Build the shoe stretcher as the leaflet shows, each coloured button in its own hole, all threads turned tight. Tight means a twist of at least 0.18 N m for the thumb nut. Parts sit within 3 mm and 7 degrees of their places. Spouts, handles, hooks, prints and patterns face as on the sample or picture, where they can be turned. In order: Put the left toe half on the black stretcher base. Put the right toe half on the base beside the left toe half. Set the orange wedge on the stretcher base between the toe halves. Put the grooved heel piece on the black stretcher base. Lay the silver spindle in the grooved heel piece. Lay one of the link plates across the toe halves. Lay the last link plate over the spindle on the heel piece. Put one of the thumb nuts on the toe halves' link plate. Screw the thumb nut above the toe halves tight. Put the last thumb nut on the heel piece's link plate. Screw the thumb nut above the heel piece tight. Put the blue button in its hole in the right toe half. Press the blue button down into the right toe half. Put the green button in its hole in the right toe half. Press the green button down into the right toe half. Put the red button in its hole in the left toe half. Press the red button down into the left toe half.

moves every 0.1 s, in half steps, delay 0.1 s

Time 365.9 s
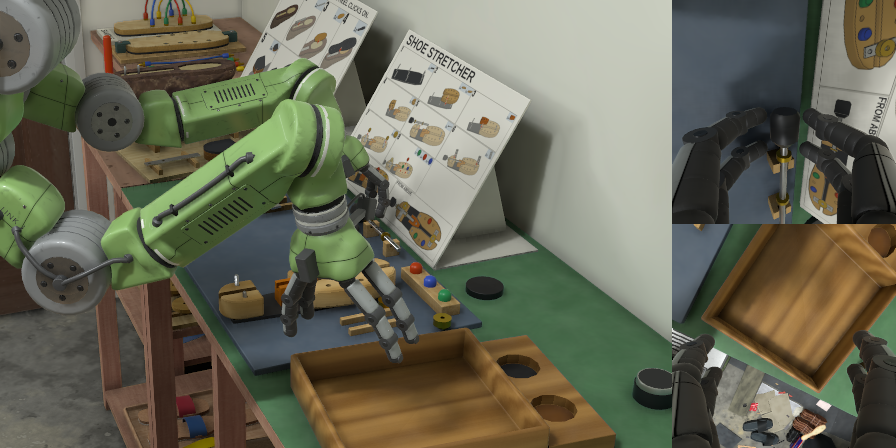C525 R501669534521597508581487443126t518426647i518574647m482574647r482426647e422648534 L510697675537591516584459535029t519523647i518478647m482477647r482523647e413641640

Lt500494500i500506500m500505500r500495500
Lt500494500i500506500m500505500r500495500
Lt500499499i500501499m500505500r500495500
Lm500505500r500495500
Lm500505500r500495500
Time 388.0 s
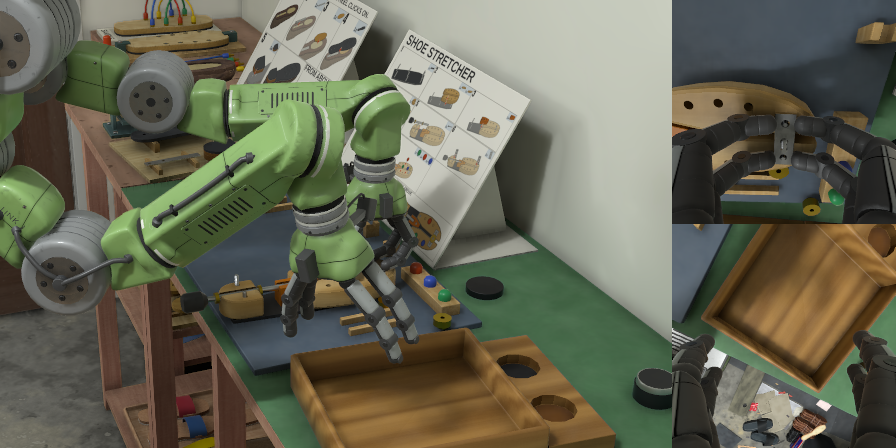C525 R501669534521597508581487443126t518426647i518574647m482574647r482426647e422648534 L512694621501600499592500539015t518516629i518486629m482485630r482515630e434627623

Lt500505500i500495500m500495500r500505500
Lt500506501i500493501m500494501r500507501
Lt500505501i500493501m500494501r500507501
Lt500504501i500494501m500495501r500506501
Lt500503501i500495501m500496501
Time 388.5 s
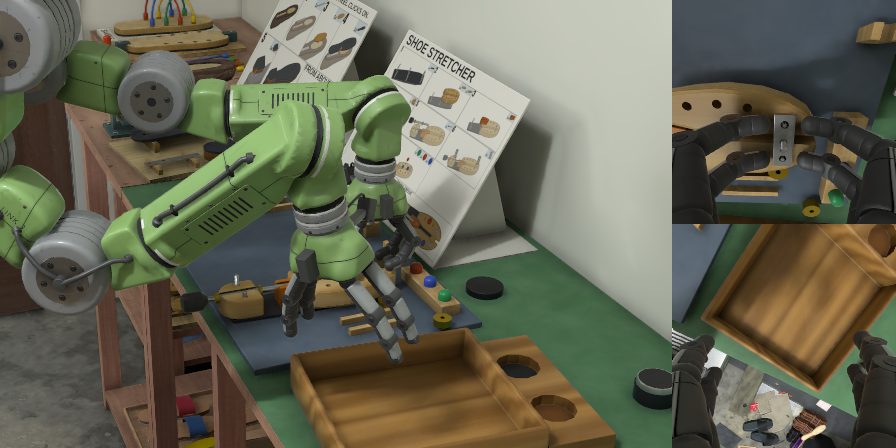C525 R501669534521597508581487443126t518426647i518574647m482574647r482426647e422648534 L512694621501600499592500539028t518522630i518479630m482479630r482522630e434627623

Lt500502502i500496502r500503501
Lm500498501
Lt500500501m500498501r500503501
L496500501t500498500i500501500m500501500r500499500
L496490501t500495498i500505498m500505498r500494498
L496476501t500494498i500507497m500508497r500492497
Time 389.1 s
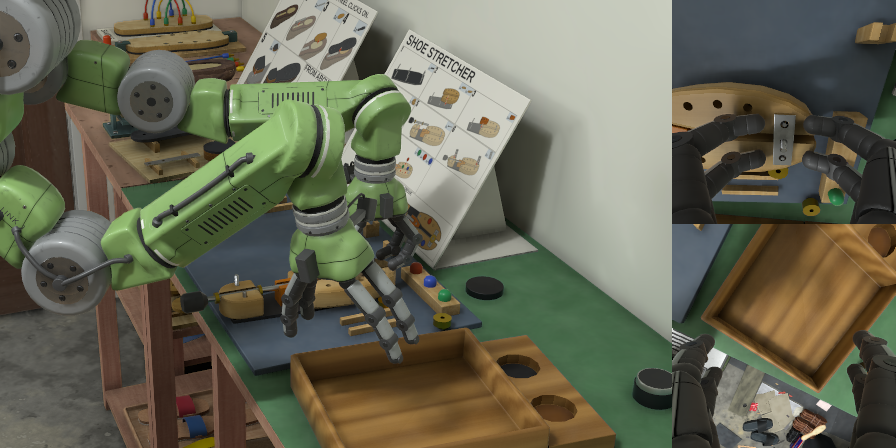C525 R501669534521597508581487443126t518426647i518574647m482574647r482426647e422648534 L512694621500600500592500539031t518523631i518476631m482476631r482525631e434627623

L495458507500504500500r500493497
L493446516500508500500t500502501i500498501m500498501r500501501
L487460541500522500500
L479490572500538500500
L472508595500550500500i500498501m500498501r500502501
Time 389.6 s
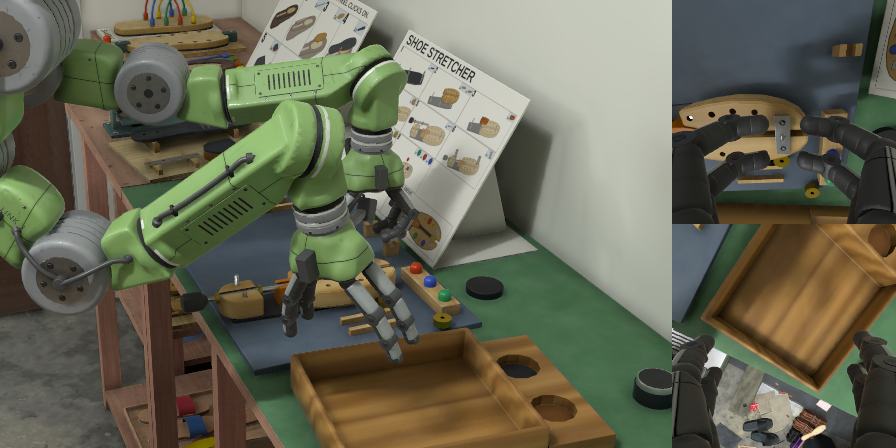C525 R501669534521597509581488443126t518426647i518574647m482574647r482426647e422648534 L509685629501600500597499524027t518521630i518478630m482478630r482521630e432625627

L469514608500556500500
L466514613500560500500
L466514613500560500500
L466514613502560499500
L466514613502560499500
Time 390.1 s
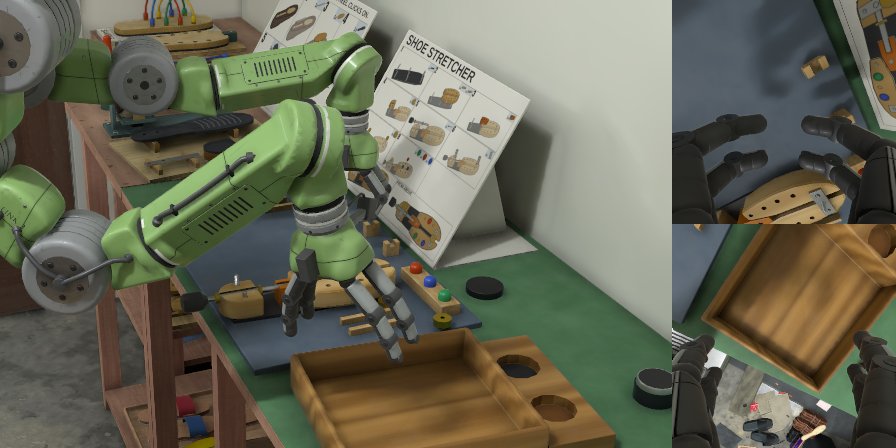C525 R501669534521597508581487443126t518426647i518574647m482574647r482426647e422648534 L501689659500600499596499471028t518522630i518478630m482478630r482522630e426626640

L467516612503560500500
L469516613503560500500
L468514606502558499500
L470512596502554499500
L473510581502544499500
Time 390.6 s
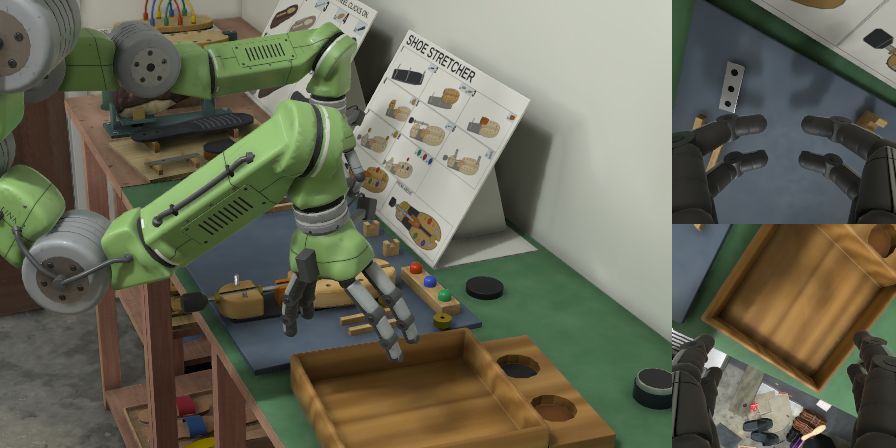C525 R501669534521597508581487443126t518426647i518574647m482574647r482426647e422648534 L494693685500600499571500429028t518522630i518478630m482478630r482522630e425624651

L481506565502536499500
L485504548502526499500
L490502532501518502500
L493500516
L495498504500504500500
